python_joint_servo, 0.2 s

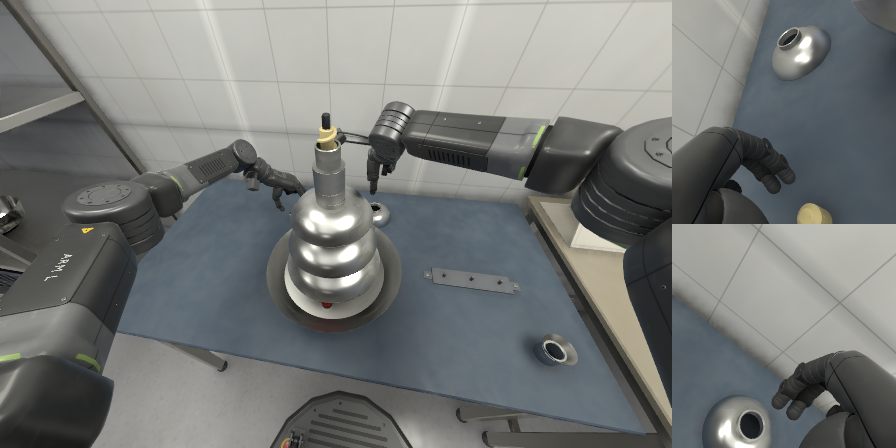R joints 112 9 -107 70 74 -61 66, 655 12 185, 1 1 -100, 100 6 1, 43, tips 15 17 125, 24 76 126, 6 76 125, -10 40 66, -21 39 59. L joints 92 35 -98 45 128 -57 -63, 665 269 60, 0 0 -100, -50 87 0, 47, tips 15 -16 124, 24 -78 126, 6 -78 125, -10 -41 66, -22 -39 60. Torso joints 198. Base. Head 10 39. Camera 150 17 561, 67 13 -73, 17 -98 -2
right.servo_j([1.951, 0.158, -1.868, 1.221, 1.293, -1.066, 1.145])
right.gripper.move(0.043)
right.move_thumb(0.015, 0.017, 0.125)
right.move_index(0.024, 0.076, 0.126)
right.move_middle(0.006, 0.076, 0.125)
right.move_ring(-0.010, 0.040, 0.066)
right.move_little(-0.021, 0.039, 0.059)
left.servo_j([1.605, 0.618, -1.712, 0.793, 2.230, -0.996, -1.104])
left.gripper.move(0.047)
left.move_thumb(0.015, -0.016, 0.124)
left.move_index(0.024, -0.078, 0.126)
left.move_middle(0.006, -0.078, 0.125)
left.move_ring(-0.010, -0.041, 0.066)
left.move_little(-0.022, -0.039, 0.060)
torso.move(0.198)
base.move(0.000, 0.000, 0.000)
head.move(0.175, 0.682)

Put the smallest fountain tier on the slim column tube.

right.servo_j([1.819, 0.102, -1.891, 1.034, 1.235, -0.976, 1.107])
left.move_index(0.024, -0.077, 0.126)
left.move_little(-0.021, -0.039, 0.059)
